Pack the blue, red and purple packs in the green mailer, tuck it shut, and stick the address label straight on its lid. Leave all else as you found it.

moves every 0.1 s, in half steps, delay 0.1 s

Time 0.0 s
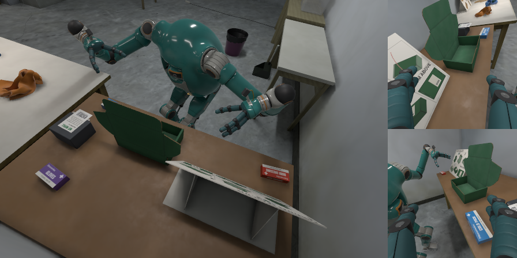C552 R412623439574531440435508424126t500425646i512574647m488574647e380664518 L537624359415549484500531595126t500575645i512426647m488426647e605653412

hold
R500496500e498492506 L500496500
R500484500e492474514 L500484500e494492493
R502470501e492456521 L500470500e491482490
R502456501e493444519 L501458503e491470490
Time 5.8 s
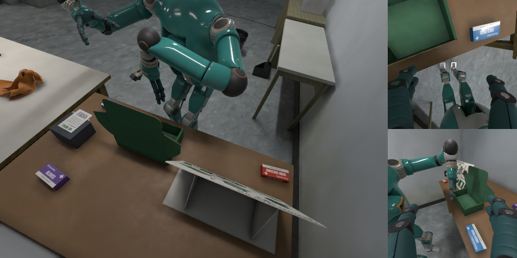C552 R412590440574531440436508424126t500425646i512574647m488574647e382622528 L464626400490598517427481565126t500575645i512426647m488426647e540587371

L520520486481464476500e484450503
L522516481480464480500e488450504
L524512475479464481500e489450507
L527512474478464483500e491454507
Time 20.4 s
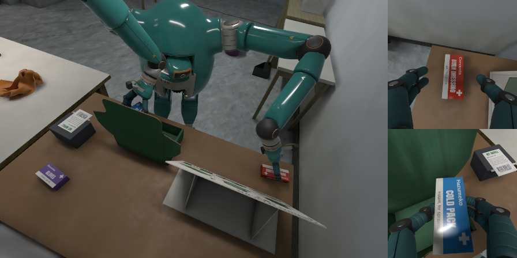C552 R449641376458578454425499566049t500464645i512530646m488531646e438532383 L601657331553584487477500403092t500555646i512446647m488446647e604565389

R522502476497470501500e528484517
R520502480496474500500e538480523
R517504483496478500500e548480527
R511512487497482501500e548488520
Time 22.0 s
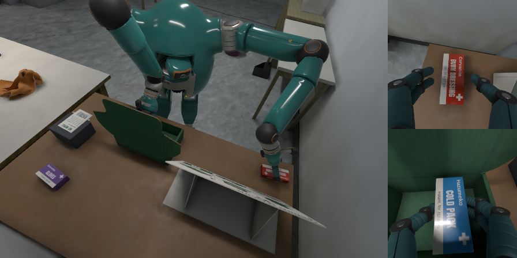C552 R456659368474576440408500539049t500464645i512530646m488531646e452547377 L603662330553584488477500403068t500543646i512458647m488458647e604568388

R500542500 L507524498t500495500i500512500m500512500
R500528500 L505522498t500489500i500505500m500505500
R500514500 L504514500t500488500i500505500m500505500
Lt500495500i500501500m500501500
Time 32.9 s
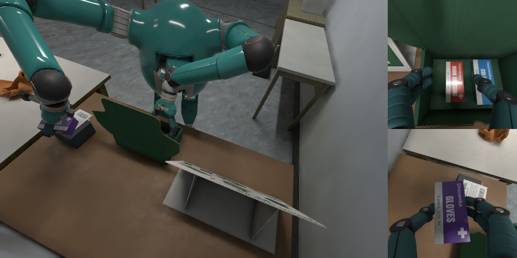C552 R398621347454586520509482598047t500465645i512529646m488529646e383546392 L479649359477584451409500542077t500548646i512454647m488453647e552560367

R556438572508466496500 L589480467504510500500e613476534
R560442574505466498500 L592484466503510499500i500499500e612480542
R564452573503466497500 L592486466503508499500e601484549
R573466572504464495500 L593490469502506501500e594490552
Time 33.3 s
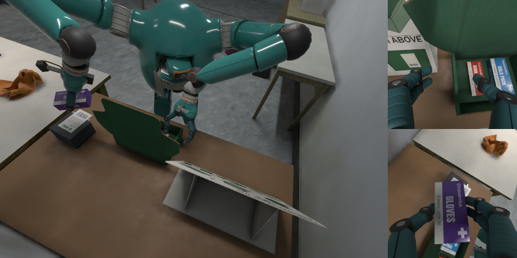C552 R410606362452587510483479596047t500465645i512529646m488529646e381538401 L498642351474585454413500549078t500548646i512454647m488453647e576553375

R582478567504464495500 L590492472500504500500e587494554
R591502547501464496500 L574494479498502499500e565496548
R598526528501464496500 L555496484498502499500e542494537
R595546508500464496500e578490450 L529500492e522500521
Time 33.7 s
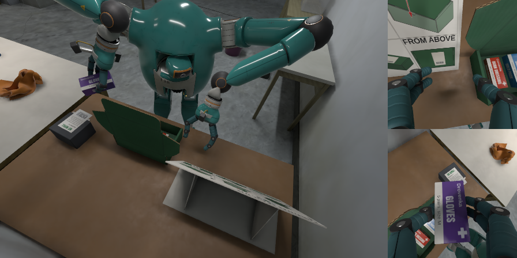C552 R428602375453588497456480587047t500465645i512529646m488529646e387531401 L517640346472585455414500552078t500548646i512453647m488453647e595551387

R591556491498464495500e581496449 L508496496
R586566481496464494500e578510446
R580572475494464493500e574524446
R576572469489464494500
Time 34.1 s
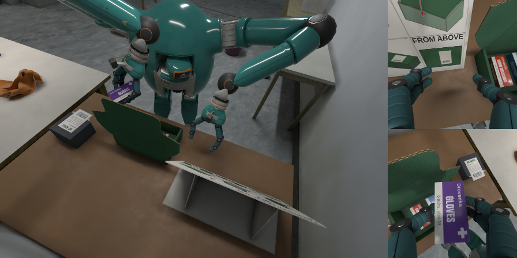C552 R448614375458589483433482572047t500465645i512529646m488529646e405531390 L521640345472585455415500552078t500548646i512453647m488453647e598551389

R573576465488464493500
R569576464486466492500
R565574465484468492500
R554566471483472494500e556538472 L500500500
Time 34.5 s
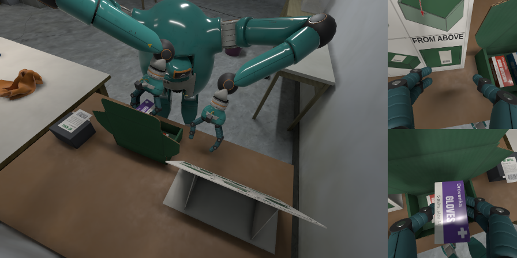C552 R464629367468588465416491553047t500465645i512529646m488529646e420538379 L521640345472585455415500552078t500548646i512453647m488453647e598551389

R543556476485478494500
R534548483489486496500
R524538488493490497500
R514524492
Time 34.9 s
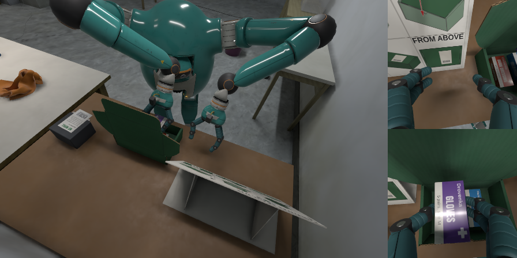C552 R474642361478584451408498539047t500465645i512529646m488529646e431546374 L521640345472585455415500552078t500548646i512453647m488453647e598551389

hold
hold
hold
R495528502500502500500
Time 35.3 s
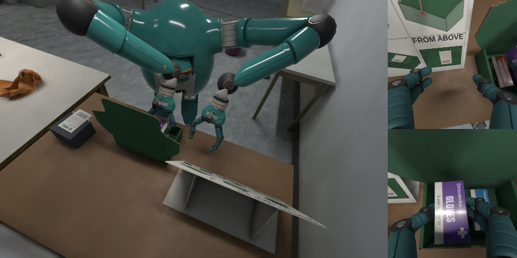C552 R476645360480584449407500537047t500465645i512529646m488529646e433549373 L521640345472585455415500552078t500548646i512453647m488453647e598551389

R490556503500506500500
R493568502
R497564501
R501550503
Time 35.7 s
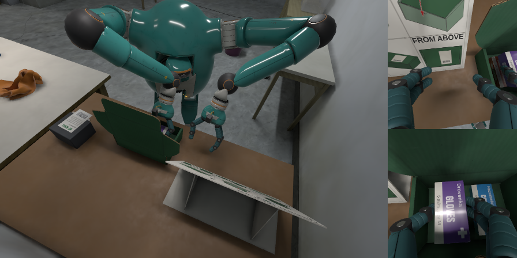C552 R475657361478584450408499539047t500465645i512529646m488529646e435556370 L521640344472585455415500552078t500548646i512453647m488453647e598551389

R500534500
R500516500
R500504500
hold
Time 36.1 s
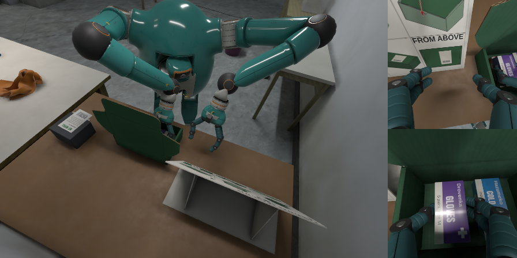C552 R475663361478584450408500539047t500464645i512529646m488529646e438563368 L521640345472585455415500552078t500548646i512453647m488453647e598551389

hold
Rt500518496i500486497m500484496
Rt500499500i500499500m500499500
Rt500499500i500501500m500501500
Rt500498500i500503500m500503500
Rt500498500i500503500m500503500
Rt500493500i500510500m500511500
Rt500484500i500517500m500517500
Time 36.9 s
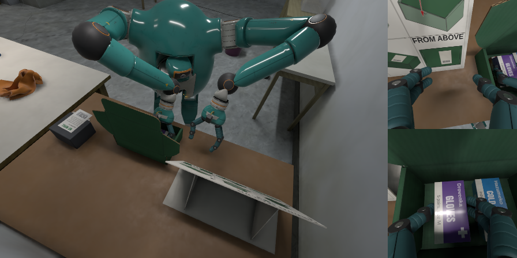C552 R475663361478584450408500539055t500461645i512532646m488533647e438563368 L521640345472585455415500552078t500548646i512453647m488453647e598551389

Rt500488500i500515500m500515500
Rt500495500
hold
Rm500501500
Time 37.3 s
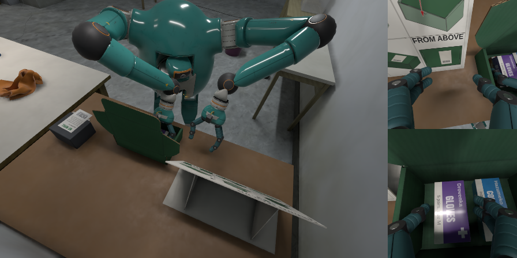C552 R475663361478584450408500539082t500449645i512548646m488548647e438563368 L521640345472585455415500552078t500548646i512453647m488453647e598551389

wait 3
R500486500
R500464500
R501442503
R502428507
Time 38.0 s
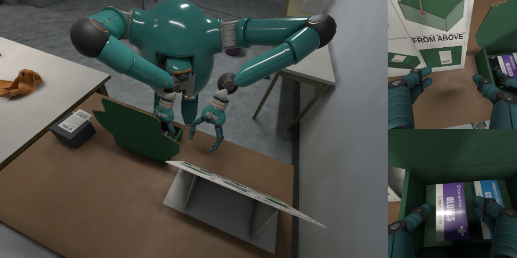C552 R475659361478584450408500539081t500450645i512548646m488548647e437560369 L521640344472585455415500552078t500548646i512453647m488453647e598551389

R502428511
R506442513
R507464511
R502486505
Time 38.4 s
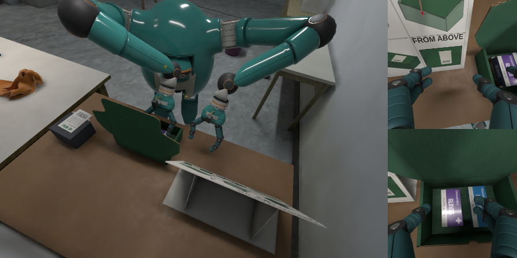C552 R476645363479584450408500539081t500450645i512548646m488548647e433549373 L521640345472585455415500552078t500548646i512453647m488453647e598551389

hold
hold
hold
B499502498
B498505493
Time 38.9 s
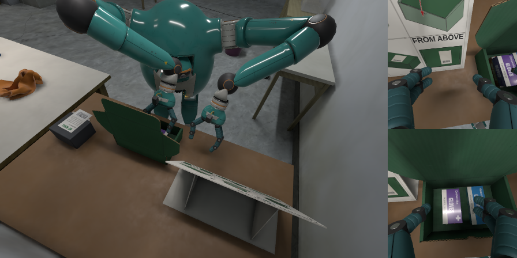C552 R476643364478584450408500539081t500450645i512548646m488548647e433548373 L521640345472585455415500552078t500548646i512453647m488453647e598551389

B496509489
B495513485
B494517481
B493521476
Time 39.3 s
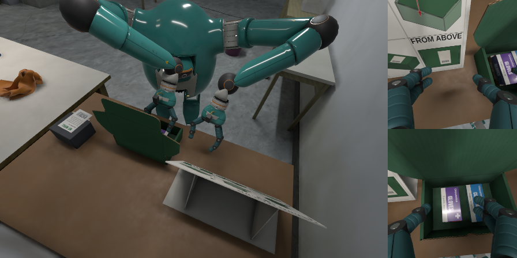C552 R476643366477584451409500542081t500450645i512548646m488548647e434548377 L521640345471585456416500555078t500548646i512453647m488453647e599551387

B492524472
B491526469
B490528466
B489531464
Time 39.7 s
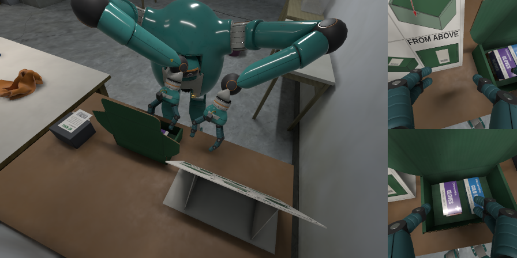C552 R479643370473584453413500549081t500450645i512548646m488548647e438548385 L521640346467585458421500562078t500548646i512453647m488453647e603551382

B488534461
B488535459
B488536457
B488538456
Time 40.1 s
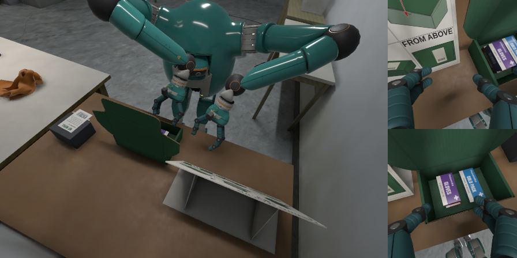C552 R483643377467584456420500559081t500450645i512548646m488548647e444548396 L522640348463585463429500571078t500548646i512453647m488453647e607551373

B487538456
B487538455
B487538455
B487538456
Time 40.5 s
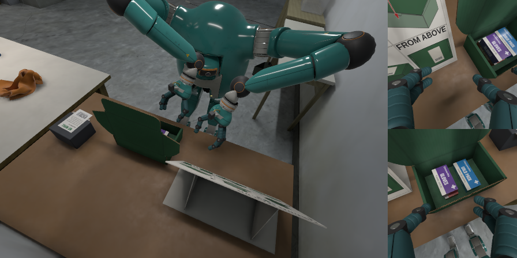C552 R489643383462584461429500570081t500450645i512548646m488548647e452548408 L523640349458585468440500580078t500548646i512453647m488453647e611551363

B488537457
B488535459
B489533461
B489531464
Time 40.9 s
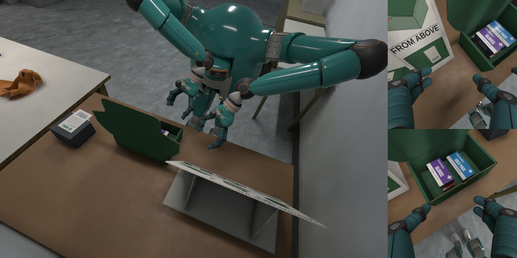C552 R495643389457584467439500579081t500450645i512548646m488548647e462548418 L525640350454585474451500587078t500548646i512453647m488453647e614551352

B490529466
B491526469
B492523473
B493520476
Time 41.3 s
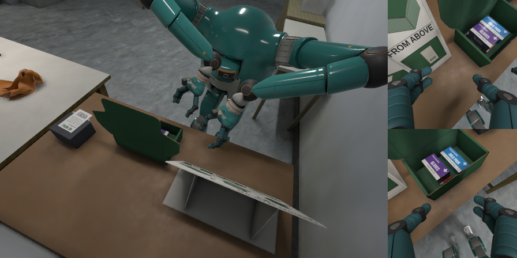C552 R500643393453584471447500585081t500450645i512548646m488548647e471548425 L526640351451585479460500592078t500548646i512453647m488453647e614551344

B494517480
B495513484
B496509489
B498506494
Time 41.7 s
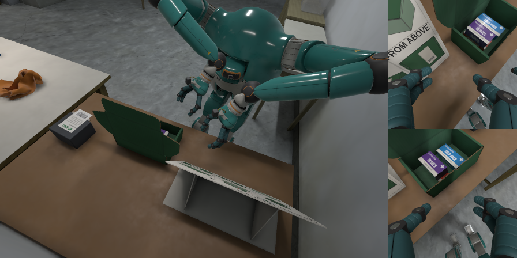C552 R504643395452584475453500588081t500450645i512548646m488548647e476548429 L526640352450585482466500594078t500548646i512453647m488453647e614551339

hold
hold
hold
hold
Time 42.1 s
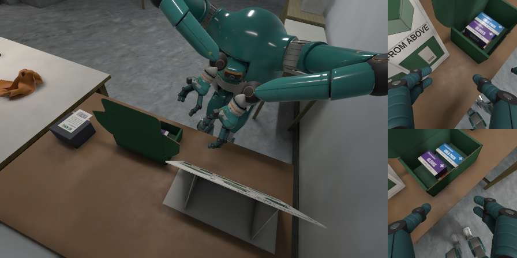C552 R504643395452584475454500589081t500450645i512548646m488548647e477548430 L527640352450585483467500595078t500548646i512453647m488453647e615551338

hold
hold
hold
R497500497500498500500t500501500i500499500
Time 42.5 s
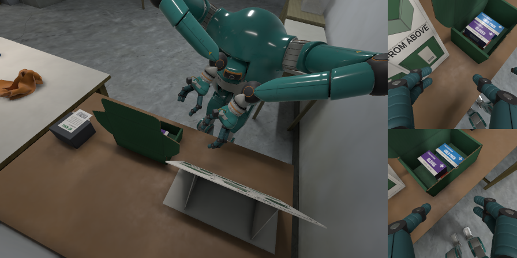C552 R504643395452584475454500589081t500450645i512548646m488548647e477548430 L527640352450585483467500595078t500548646i512453647m488453647e615551338

R485498484497490501500t500509500i500490500m500491500 L498496499498500499500t500491500i500509500m500509500
R470496467494482500500t500512500i500488500m500488500 L496490499t500488500i500512500m500512500
R459498457488476498500i500488500m500488500 L494488498497500497500
R454500453484470498500t500510500i500488500m500488500 L493486497496500494500t500489500i500512500m500512500
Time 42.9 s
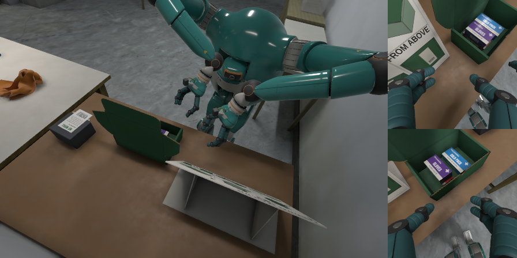C552 R500642390454583468446503584064t500459645i512540646m488540647e474547432 L526638352450585482467501594061t500540646i512461647m488461647e614550338

R455502455482468497500t500511500i500490500m500489500 L489484496494500493500t500497499i500503499m500503499
R456502458480470497500t500508499i500494499m500493499 L488482493492502493500t500485497i500512498m500512498
R460502459477470498500t500502500i500498500m500497500 L488480493492502493500t500497500i500501500m500501500
R461502462475470497500t500505499i500496499m500495499 L486476492492502493500t500486497i500511498m500511498
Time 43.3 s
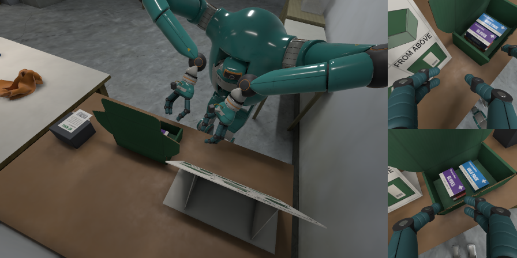C552 R490643379466577447428515568043t500469645i512530646m488530646e463550442 L524635350455586478468508595041t500529645i512471646m488471646e611547339

R460500464475472499500t500517496i500487498m500486497 L484474492492502493500t500502501i500500501m500500501
R458498465474472501500t500504500i500497500m500496500 L482474491492504493500
R456496469474472501500t500514497i500489498m500490498 L480474490492504493500e477476515
R457494473476472502500t500491503i500506502m500507502 L480474490492504493500e479474516
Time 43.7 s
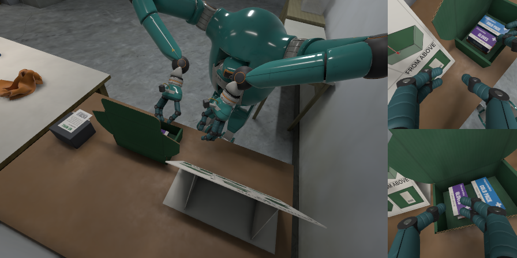C552 R481642371479566427415525547027t500478643i512523645m488522645e453557454 L520629348459587474471515595037t500528645i512473646m488473646e607543342

R456490475473474503500 L481474489491506495500
R455486477473474505500 L482476487493506495500
R453486482474474505500 L479478488493506495500
R452482486474474507500t500499500 L478478490493508497500
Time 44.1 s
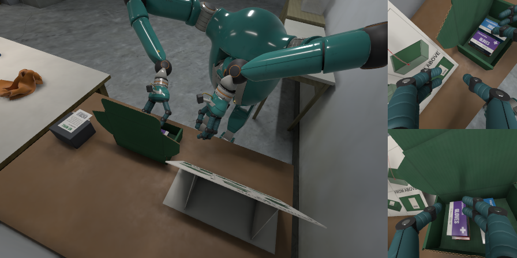C552 R471640365494550414407529523039t500471646i512527647m488527647e445566467 L516624346462587470476521595039t500529645i512472647m488472647e603539344

R450478492473474509500 L479478488494510498500
R452474497473476509500 L480480486494510498500
R459476502479480509500 L483486489494508498500
R466480504483484511500 L486490492496506499500
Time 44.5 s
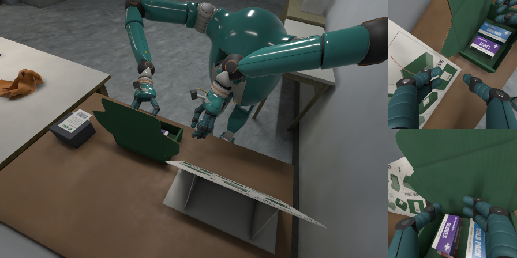C552 R461634364508533406403525501040t500471646i512528647m488528647e441579481 L511619343461587469483526595040t500529645i512472647m488472647e600537346

R473478503486486510500 L488490493497506501500
R477480504486486510500 L490492492497506501500
R476478508487486512500 L490492492497506501500
R474478512489488513500e517592534 L489492494498506499500
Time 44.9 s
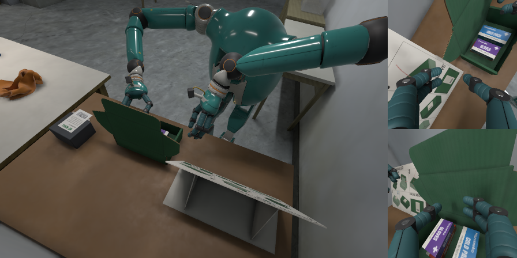C552 R455630365516525405402516488040t500471646i512528647m488528647e441594492 L509617341460586469488529595040t500529645i512472647m488472647e600537346

R472474511489488513500e521584525 L489492494498506499500
R465472514489486517500 L488492491497508501500
R457462518489482524500 L485492488497508501500
R452458518494480528500 L484492485496510500500
